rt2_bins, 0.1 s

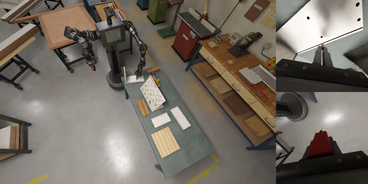R 505 -421 497, -1 1 -100, 99 -15 -1, 42. L 633 115 72, 15 -31 -94, 89 45 0, 6. Base. Camera 1546 -411 1575, -41 25 -88, 47 88 4

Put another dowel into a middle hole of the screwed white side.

0 128 128 128 128 128 128 180 128 128 127 128 127 127 255 128 128 128
